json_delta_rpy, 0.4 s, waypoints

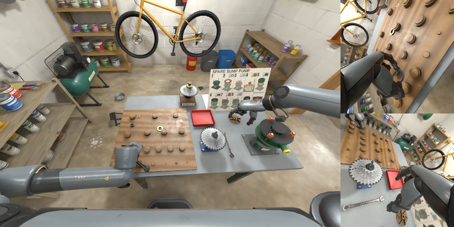R 503 -357 208, 0 -1 -100, 61 80 -1, 50, tips 16 1 124, 28 91 125, 6 44 75, -13 40 66. L 352 190 71, -15 36 -92, -95 20 23, 21, tips 17 -20 108, 26 -71 109, 6 -44 68, -13 -41 60. Base. Head 0 50. Camera 126 0 706, 64 0 -77, 0 -100 0

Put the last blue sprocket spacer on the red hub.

{"right": {"position": {"x": 0.4, "y": -0.3, "z": -0.3}, "thumb": {"thumb_x": 0.1, "thumb_y": 0.7, "thumb_z": 0.0}, "index": {"index_x": -0.1, "index_y": 0.2, "index_z": 0.0}, "middle": {"middle_x": 0.0, "middle_y": 0.0, "middle_z": 0.1}, "ring": {"ring_x": -0.1, "ring_y": 0.0, "ring_z": 0.1}}, "left": {"position": {"x": 34.0, "y": -148.6, "z": 59.0}, "rotation": {"roll": -8.5, "pitch": -3.7, "yaw": -10.6}, "grip": 0.18, "thumb": {"thumb_x": 0.5, "thumb_y": -1.9, "thumb_z": -0.9}, "index": {"index_x": 0.0, "index_y": 3.2, "index_z": -1.1}, "middle": {"middle_x": 0.0, "middle_y": 0.1, "middle_z": -0.7}, "ring": {"ring_x": 0.1, "ring_y": 0.1, "ring_z": -0.5}}, "base": {"forward": 0.0, "left": 0.1, "turn_left": 0.0}, "head": {"pan": -0.1, "tilt": 0.0}}
